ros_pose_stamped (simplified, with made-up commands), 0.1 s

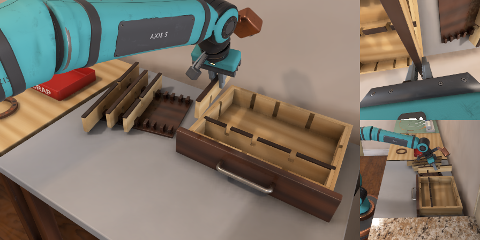R 730 -188 154, 43 -2 -90, 6 100 1, 12. Camera 18 -369 588, 73 29 -62, 40 -92 4
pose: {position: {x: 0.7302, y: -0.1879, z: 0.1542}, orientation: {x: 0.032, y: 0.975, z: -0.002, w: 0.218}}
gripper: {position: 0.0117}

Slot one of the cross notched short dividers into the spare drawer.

pose: {position: {x: 0.7308, y: -0.2454, z: 0.1405}, orientation: {x: 0.065, y: 0.974, z: -0.014, w: 0.216}}
gripper: {position: 0.0000}
